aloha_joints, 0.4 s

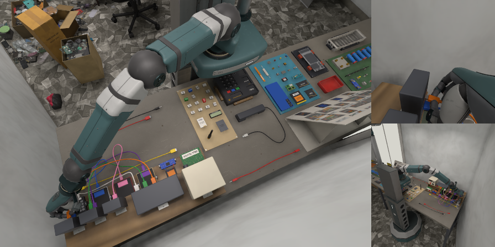R joints 66 74 50 11 46, 414 -725 934, 51 -7 -86, -21 -98 -4, 0, tips 14 38 104, 18 57 108, 7 46 62. Torso joints 740. Base. Camera 519 -356 1690, -33 18 -93, 40 92 3
[1.160, 1.296, 0.874, 0.194, 0.811, 0.00, 0.014, 0.038, 0.104, 0.018, 0.057, 0.108, 0.007, 0.046, 0.062, 0.740, 0.000, 0.000, 0.000]

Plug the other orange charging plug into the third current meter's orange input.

[1.168, 1.305, 0.855, 0.203, 0.808, 0.00, 0.021, 0.057, 0.093, 0.024, 0.036, 0.093, 0.007, 0.046, 0.062, 0.740, 0.000, 0.000, 0.000]
